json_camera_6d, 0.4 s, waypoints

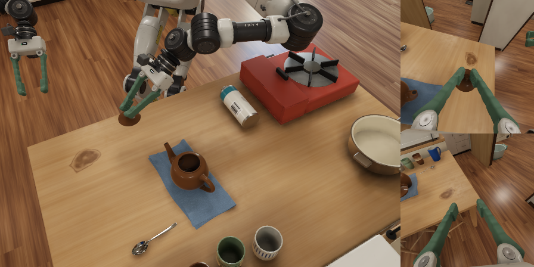R -527 -139 1000, 16 99 -6, -98 15 -11, 50. L -216 -69 948, -65 73 18, -57 -64 52, 14. Camera 1559, 0 -63 -78
{"right": {"position": [-0.527, -0.139, 1.000], "rotation": [0.104, -0.078, -0.992, -0.982, 0.149, -0.115], "gripper": 0.050}, "left": {"position": [-0.216, -0.069, 0.948], "rotation": [-0.498, -0.238, -0.834, -0.569, -0.636, 0.521], "gripper": 0.014}}

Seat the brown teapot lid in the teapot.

{"right": {"position": [-0.527, -0.139, 1.000], "rotation": [0.104, -0.078, -0.992, -0.982, 0.148, -0.115], "gripper": 0.050}, "left": {"position": [-0.061, -0.030, 0.903], "rotation": [-0.307, -0.099, -0.947, -0.864, -0.389, 0.321], "gripper": 0.000}}
